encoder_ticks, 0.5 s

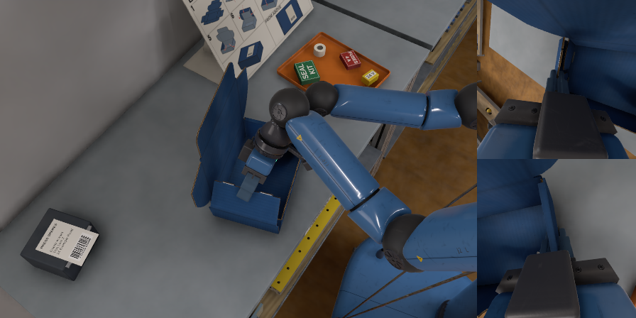R joints -13 1 90 -6 -64 11, 540 -127 822, 48 2 -88, 6 -100 1, 14. L joints -29 15 92 -32 -106 19, 520 101 934, 24 46 -86, 5 -89 -46, 3. Torso joints 740. Base. Camera 323 530 1818, 23 -48 -85, -92 -38 -4
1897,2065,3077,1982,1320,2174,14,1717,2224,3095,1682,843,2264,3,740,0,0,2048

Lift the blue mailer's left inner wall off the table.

1894,2063,3049,1962,1361,2198,10,1718,2219,3098,1690,854,2258,53,739,0,0,2048
